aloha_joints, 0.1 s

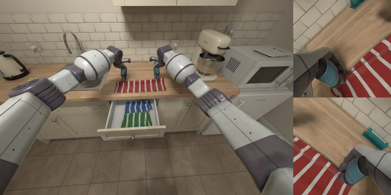R joints 85 20 -43 62 41 -86 20, 925 -165 946, -28 -2 -96, 96 8 -28, 0, tips 21 47 153, 30 65 155, 6 64 154. L joints 98 24 -74 61 61 -74 27, 932 133 948, -25 9 -96, -96 13 26, 0, tips 21 -48 153, 30 -65 155, 5 -63 154. Torso joints 482. Base. Head -5 45. Camera 195 -7 1448, 70 -6 -71, -9 -100 0
[1.718, 0.417, -1.293, 1.065, 1.067, -1.297, 0.478, 0.00, 0.021, -0.048, 0.153, 0.030, -0.065, 0.155, 0.005, -0.063, 0.154, 1.481, 0.347, -0.759, 1.086, 0.721, -1.502, 0.351, 0.00, 0.021, 0.047, 0.153, 0.030, 0.065, 0.155, 0.006, 0.064, 0.154, 0.482, 0.000, 0.000, 0.000, -0.086, 0.785]

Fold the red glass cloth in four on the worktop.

[1.718, 0.416, -1.293, 1.064, 1.067, -1.297, 0.478, 0.30, 0.021, -0.029, 0.153, 0.030, -0.087, 0.155, 0.005, -0.087, 0.155, 1.481, 0.347, -0.759, 1.085, 0.721, -1.502, 0.351, 0.29, 0.021, 0.029, 0.153, 0.030, 0.088, 0.155, 0.006, 0.085, 0.154, 0.482, 0.000, 0.000, 0.000, -0.086, 0.785]
